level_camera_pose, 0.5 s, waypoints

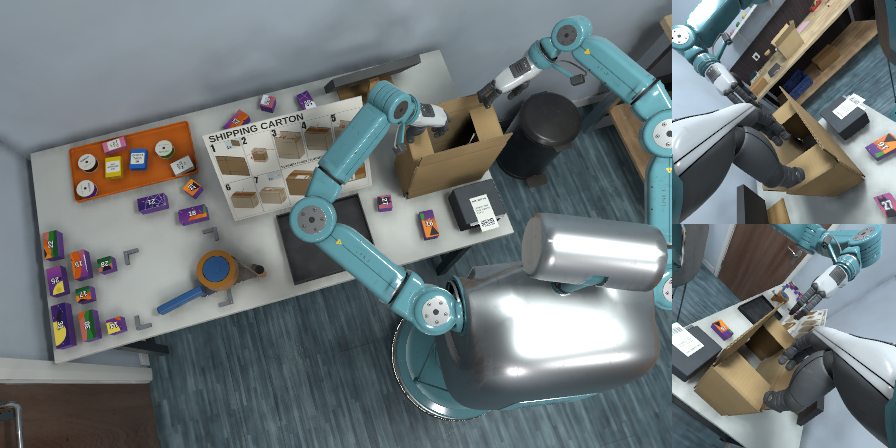R 389 1100 659, -1 100 4, -95 1 -30, 47, tips 15 16 124, 21 78 125, 4 78 125. L 200 1101 561, -1 100 4, -95 0 -31, 48, tips 15 -16 124, 21 -78 125, 5 -79 125. Base. Camera 2226, -1 96 30, 100 1 0
R597775415499600504405501470047t500500500i500500500m500500500 L550775390499600504405500469048t500500500i500500500m500500500 B500500500

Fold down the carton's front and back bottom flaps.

R593774394494597525404501471047 L554774408494597524404501471048
